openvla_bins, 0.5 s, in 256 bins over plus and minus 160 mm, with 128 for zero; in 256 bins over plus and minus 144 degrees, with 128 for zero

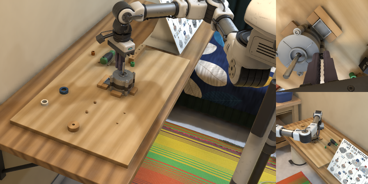R -72 -102 1450, -9 79 60, -60 -52 60, 8. Base. Camera 898, 9 -79 -60

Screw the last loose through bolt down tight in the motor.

128 128 128 128 128 128 53 128 128 128
